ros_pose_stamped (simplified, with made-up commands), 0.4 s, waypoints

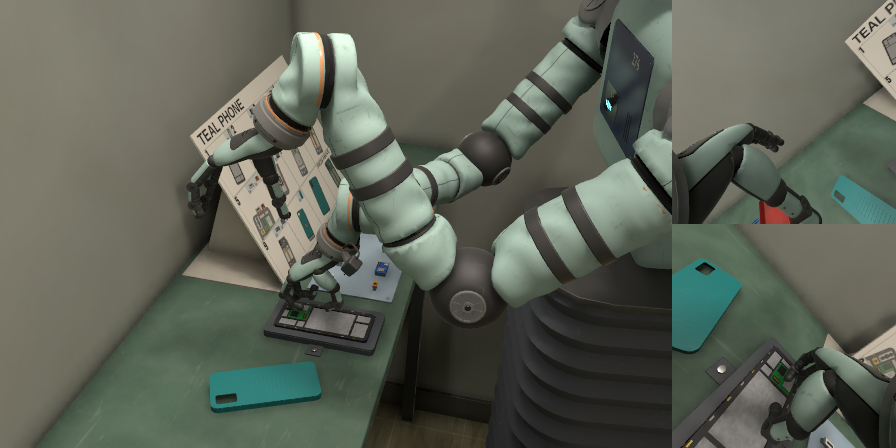R 471 33 21, -17 3 -98, 97 -16 -18, 20, tips 14 17 91, 14 62 92, 5 37 62. L 535 188 284, 0 0 -100, -100 0 0, 81, tips 13 10 103, 18 -89 104, 3 -90 105. Base. Camera 346 899 695, 9 -86 -51, -99 -11 1
right_pose: {position: {x: 0.4711, y: 0.0329, z: 0.0214}, orientation: {x: -0.761, y: -0.643, z: 0.058, w: 0.067}}
right_gripper: {position: 0.0199}
right_thumb: {thumb_x: 0.0136, thumb_y: 0.0167, thumb_z: 0.0908}
right_index: {index_x: 0.0141, index_y: 0.0618, index_z: 0.0918}
right_middle: {middle_x: 0.0053, middle_y: 0.0366, middle_z: 0.0624}
left_pose: {position: {x: 0.5350, y: 0.1879, z: 0.2842}, orientation: {x: 0.707, y: -0.707, z: -0.001, w: 0.001}}
left_gripper: {position: 0.0806}
left_thumb: {thumb_x: 0.0127, thumb_y: 0.0103, thumb_z: 0.1033}
left_index: {index_x: 0.0178, index_y: -0.0890, index_z: 0.1043}
left_middle: {middle_x: 0.0034, middle_y: -0.0895, middle_z: 0.1053}
base: {forward: 0.0000, left: 0.0000, turn_left: 0.000}

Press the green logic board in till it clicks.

right_pose: {position: {x: 0.4710, y: 0.0329, z: 0.0114}, orientation: {x: -0.761, y: -0.642, z: 0.057, w: 0.067}}
right_gripper: {position: 0.0194}
right_thumb: {thumb_x: 0.0138, thumb_y: 0.0174, thumb_z: 0.0908}
right_index: {index_x: 0.0141, index_y: 0.0619, index_z: 0.0918}
right_middle: {middle_x: 0.0053, middle_y: 0.0366, middle_z: 0.0626}
left_pose: {position: {x: 0.5349, y: 0.1878, z: 0.2843}, orientation: {x: 0.707, y: -0.707, z: -0.001, w: 0.001}}
base: {forward: 0.0001, left: 0.0000, turn_left: 0.000}
